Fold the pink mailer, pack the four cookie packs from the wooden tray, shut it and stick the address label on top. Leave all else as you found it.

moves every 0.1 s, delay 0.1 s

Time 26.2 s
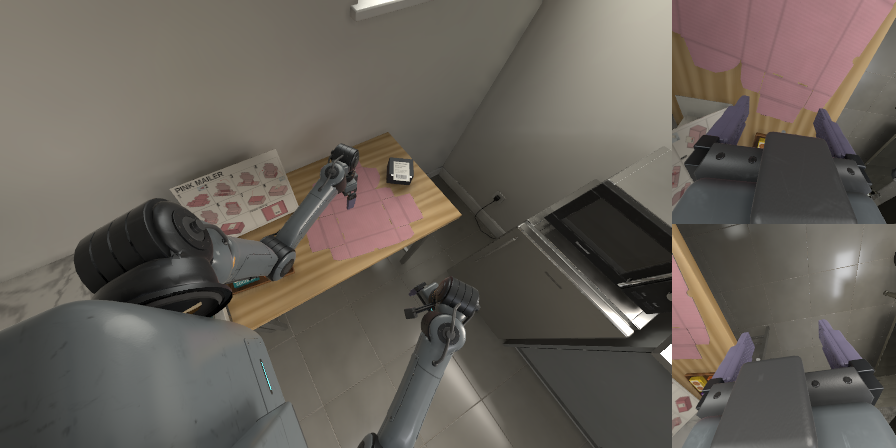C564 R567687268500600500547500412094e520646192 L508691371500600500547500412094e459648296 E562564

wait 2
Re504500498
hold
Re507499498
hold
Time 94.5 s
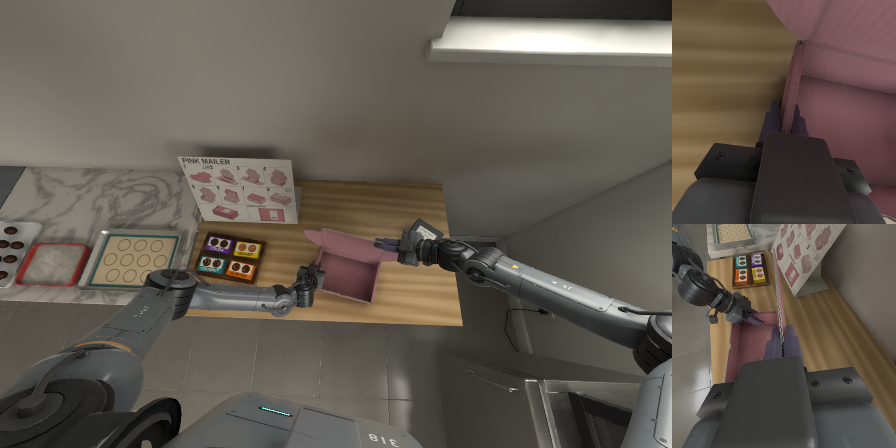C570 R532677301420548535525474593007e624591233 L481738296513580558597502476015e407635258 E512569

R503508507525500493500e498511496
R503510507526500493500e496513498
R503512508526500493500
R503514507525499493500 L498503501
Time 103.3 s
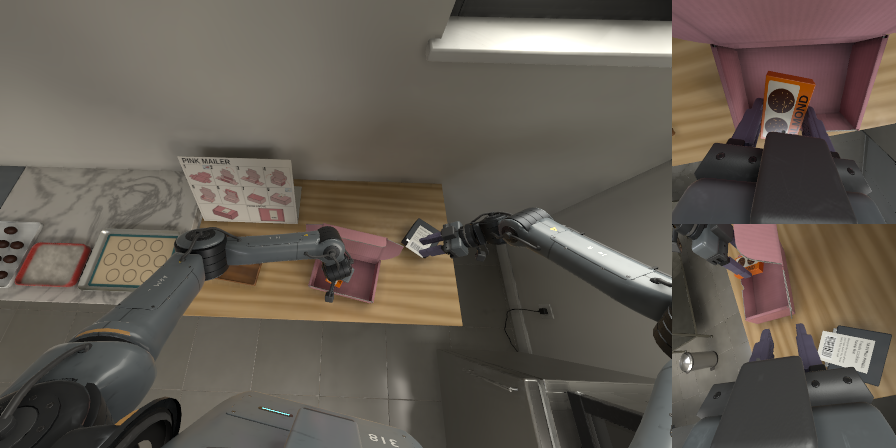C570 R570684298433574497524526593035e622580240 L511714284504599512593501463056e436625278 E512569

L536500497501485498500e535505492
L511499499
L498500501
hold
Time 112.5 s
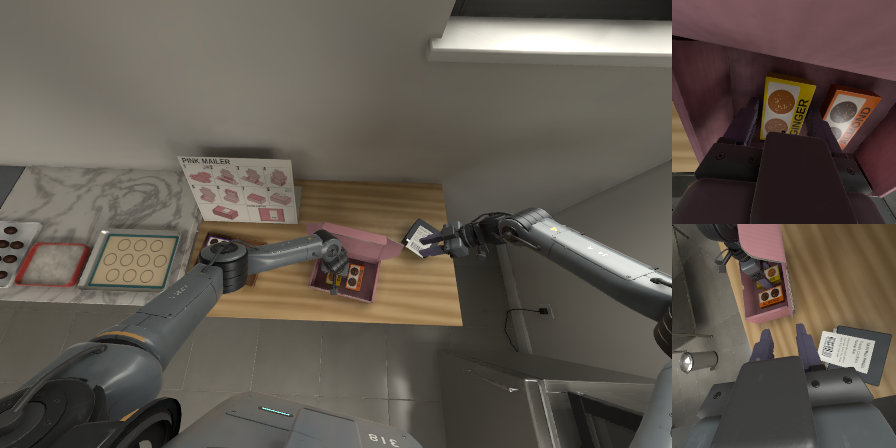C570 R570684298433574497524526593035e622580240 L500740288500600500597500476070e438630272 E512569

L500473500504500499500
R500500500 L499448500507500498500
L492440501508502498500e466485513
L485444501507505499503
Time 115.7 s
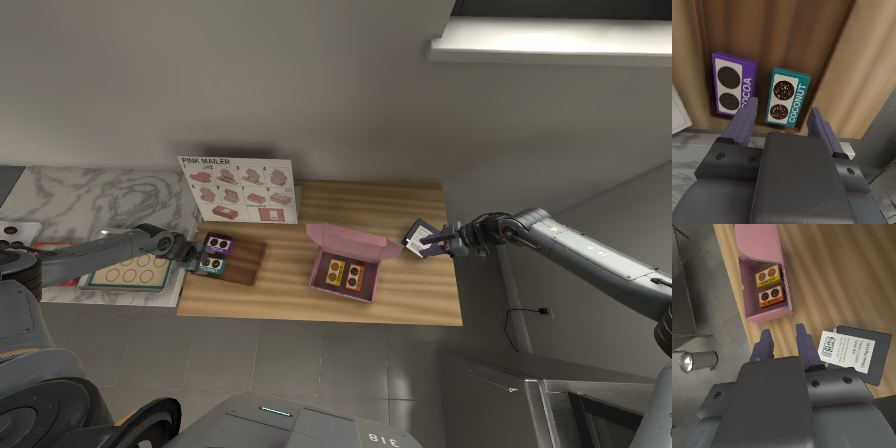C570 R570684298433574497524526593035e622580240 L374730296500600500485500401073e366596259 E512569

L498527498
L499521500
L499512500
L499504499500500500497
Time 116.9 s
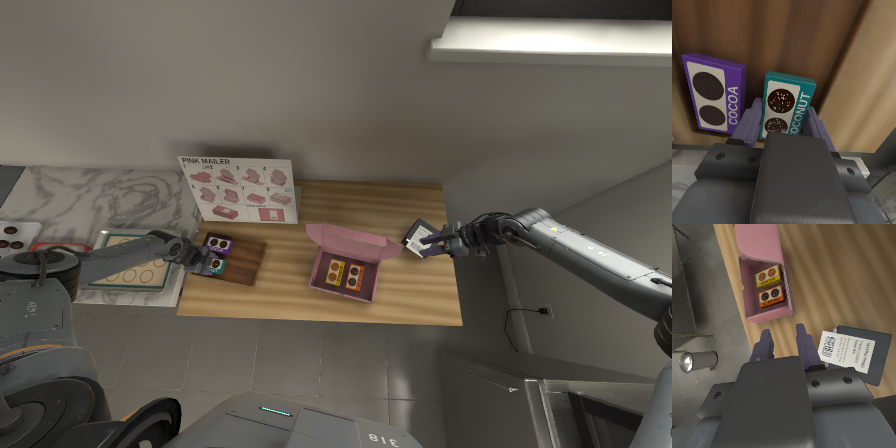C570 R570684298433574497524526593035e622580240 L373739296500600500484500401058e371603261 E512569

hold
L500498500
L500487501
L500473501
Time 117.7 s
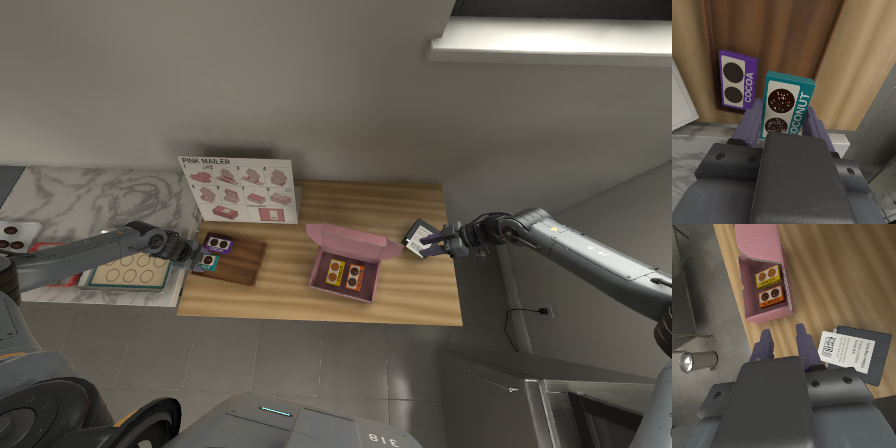C570 R570684298433574497524526593035e622580240 L377717295500600500488500401056e361587254 E512569

L555482495501484498500e500495503
L560493495500483499500
L562499495501483499500
L561501494501482498500
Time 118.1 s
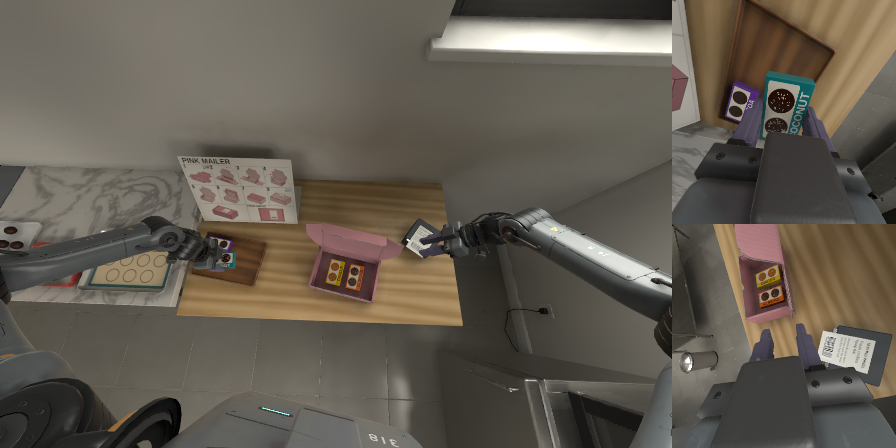C570 R570684298433574497524526593035e622580240 L403712293502600503513502401056e362588257 E512569

L561502494500482498500
L561501496501483498500
L562501495501483498500e525521521
L561501494501482498500e529522522
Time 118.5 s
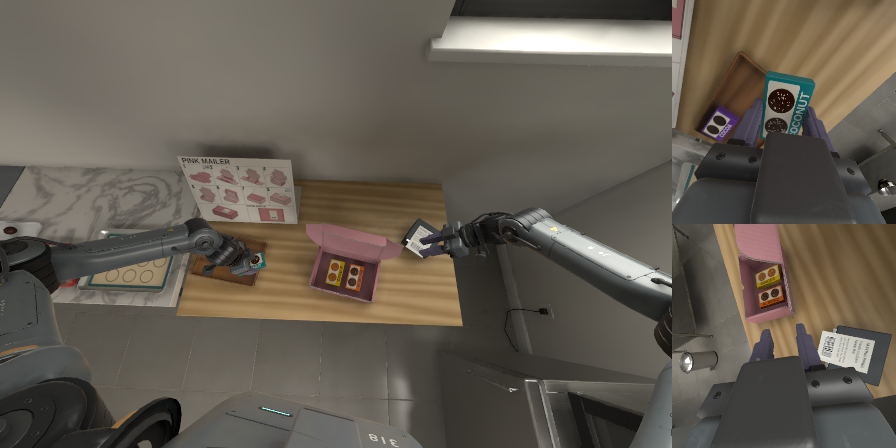C570 R570684298433574497524526593035e622580240 L426712291503600504536503407056e369595263 E512569

L561500496501482498500e532524520
L560501495501482498500e536526519
L560501495501482498500
L561500495501482498500
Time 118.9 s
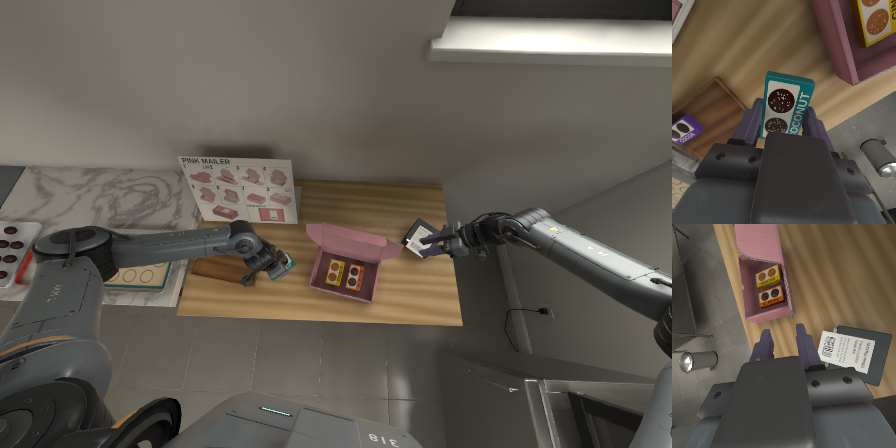C570 R570684298433574497524526593035e622580240 L457713288505600507563503422056e387608274 E512569

L561500495501482499500
L561501495501482499500
L561501496501482498500e554521508
L560501495501483498500e556518505
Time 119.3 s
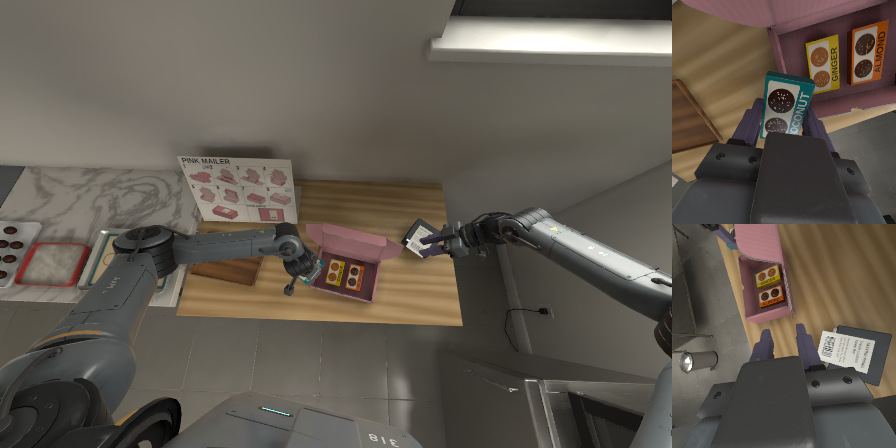C570 R570684298433574497524526593035e622580240 L484713286505599510582502443056e410620278 E512569

L560500495501483499500e557517500
L560500494501482498500e558515496
L560500495501482498500
L556500496501484499500
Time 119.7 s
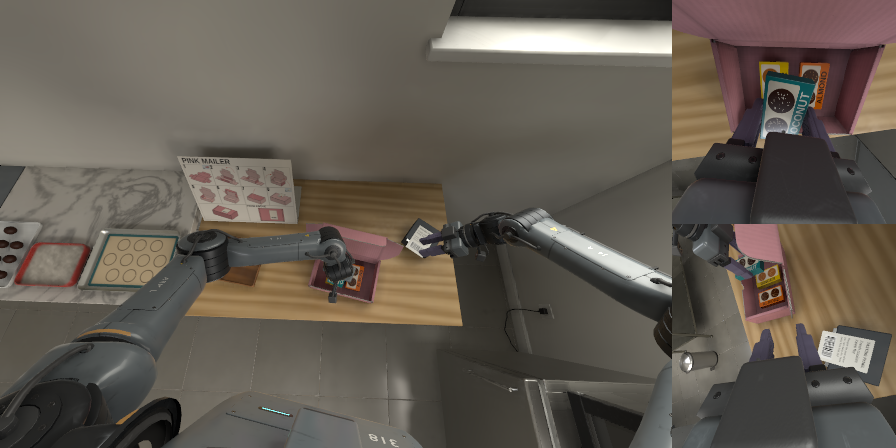C570 R570684298433574497524526593035e622580240 L511714284504599512594500467056e436626277 E512569

L535500497501490499500
hold
L497500501
hold
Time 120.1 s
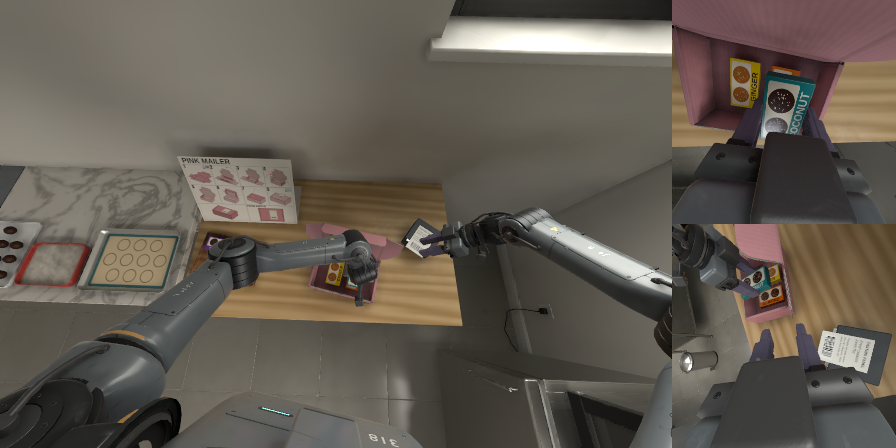C570 R570684298433574497524526593035e622580240 L520714283503599514597500476056e445628275 E512569

L501503500499500500500
L499519500496500501500
L499535500493500502500
L500541500492500502500
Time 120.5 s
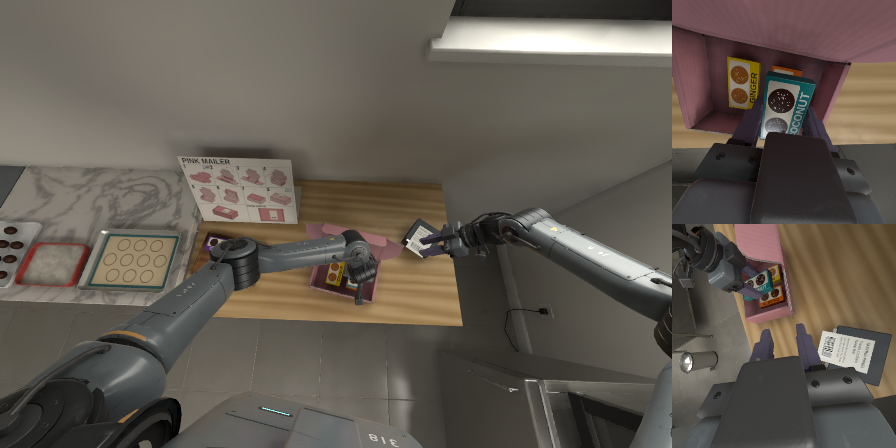C570 R570684298433574497524526593035e622580240 L520719283502600509597500476056e445628274 E512569

L501537500492500501500
L500528500e518500494
L500518500499500500514
L500507500
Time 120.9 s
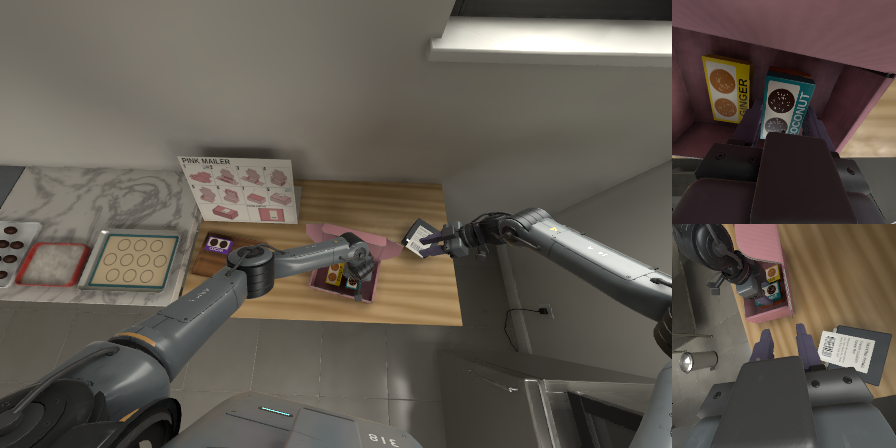C570 R570684298433574497524526593035e622580240 L520735283500600500597500476056e455629270 E512569

L499502500
hold
L500496500
L501475500504500499500
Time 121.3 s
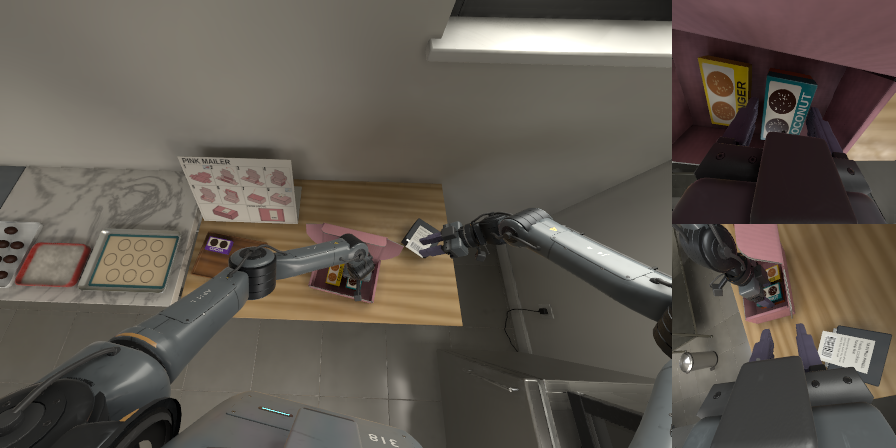C570 R570684298433574497524526593035e622580240 L520735283501600500597500476070e454629270 E512569

L499453501508501499500
L487449503508504499500
L472455506507508499500e458490518
L455472511504514500500
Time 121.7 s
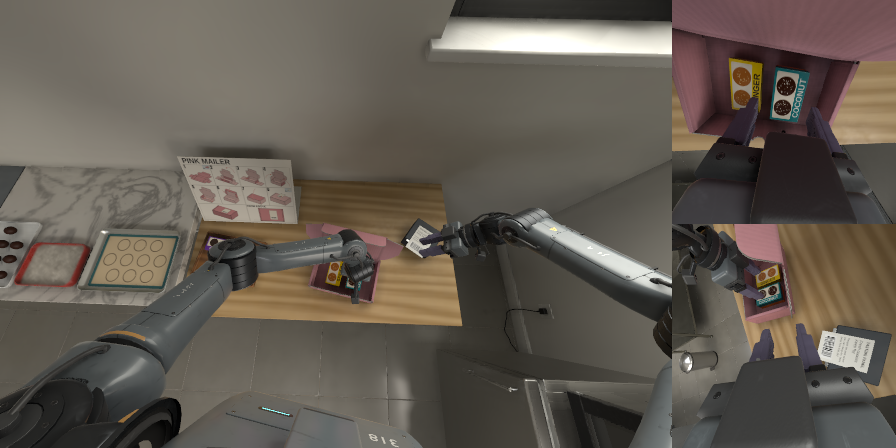C570 R570684298433574497525526593035e622580240 L514714284503599512595500470070e439627276 E512569

L444490514500518501500
L438499513499519502500
L437500513499519502500
L438501514498519502500e445477501
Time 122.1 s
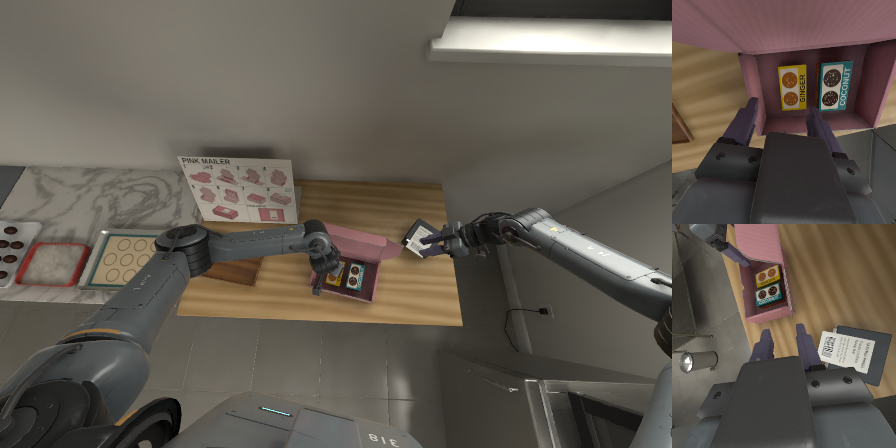C570 R570684298433574497524526593035e622580240 L488712290505599511583502444070e414620279 E512569

L438501515498519502500e449474499
L438500515499519502500e451475494
L438500513499520502500e454476490
L438500513499520501500e458475488
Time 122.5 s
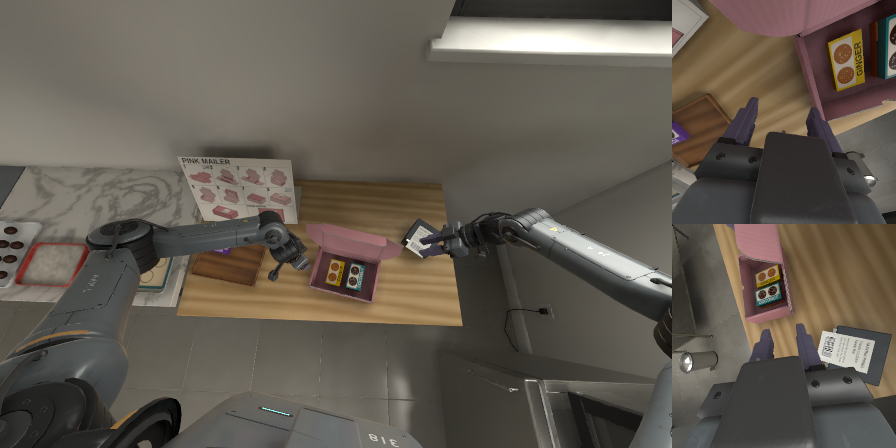C570 R570684298433574497525526593035e622580240 L460712297504600507563503422070e392609277 E512569

L439500514499519501500
L439500514499519502500
L439500514499519502500
L438500514499519502500
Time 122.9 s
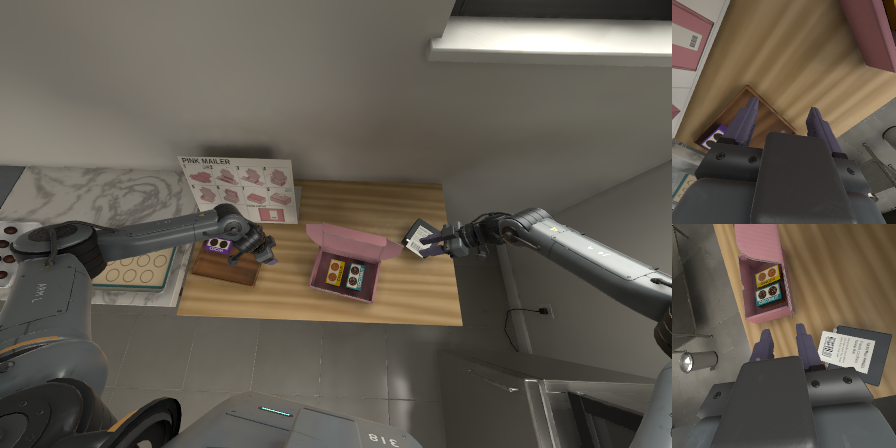C570 R570684298433574497525526593035e622580240 L433712303504600504537503407070e377599271 E512569

L438500515499520502500
L438500514499520502500e484482491
L438500514499519502500
L438500514499519502500
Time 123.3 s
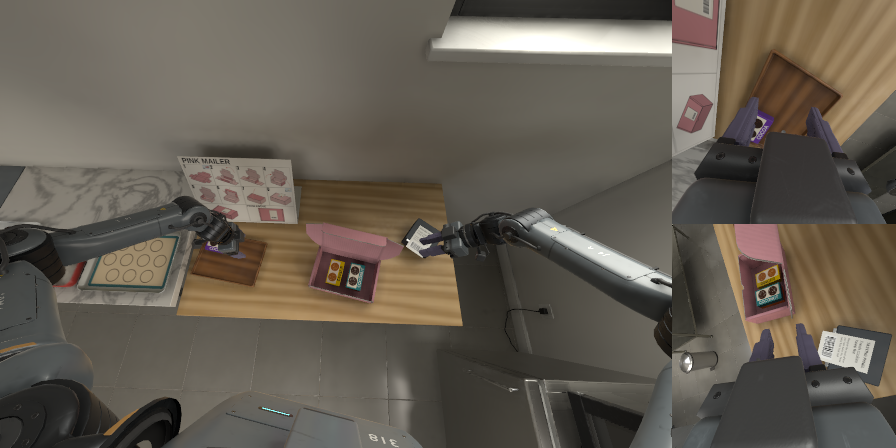C570 R570684298433574497524526593035e622580240 L405712309502600502508502400070e369591266 E512569

L439502514499519501500
L445510513499518501500
L454520510499515502500
L473532506500509501500
